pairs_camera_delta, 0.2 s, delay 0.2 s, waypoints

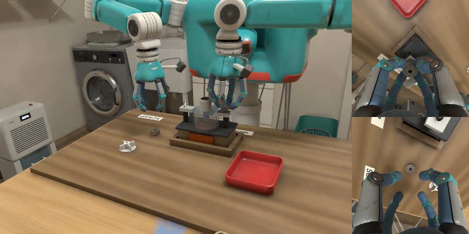R -66 -35 810, 6 92 38, -77 29 -57, 44, tips 0 -28 123, 29 0 123, 0 29 123, -28 0 123. L 124 -32 708, 3 91 41, -47 38 -80, 19, tips 0 15 123, 16 0 122, 0 -17 123, -17 0 123. Base. Camera 383, -7 -92 -38

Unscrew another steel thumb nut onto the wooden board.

R: position x=+0 y=+0 z=+0 rotation rx=-0.2 ry=-0.8 rz=-0.3 grip=-1 thumb thumb_x=+0 thumb_y=+0 thumb_z=+0 index index_x=+0 index_y=+0 index_z=+0 middle middle_x=+0 middle_y=+0 middle_z=+0 ring ring_x=+0 ring_y=+0 ring_z=+0 | L: position x=-1 y=-4 z=-1 rotation rx=-0.5 ry=-25.5 rz=-11.6 grip=-15 thumb thumb_x=+0 thumb_y=-18 thumb_z=-10 index index_x=-23 index_y=+0 index_z=-13 middle middle_x=+0 middle_y=+23 middle_z=-14 ring ring_x=+24 ring_y=+0 ring_z=-14 | base forward=+0 left=+0 turn_left=+0.0
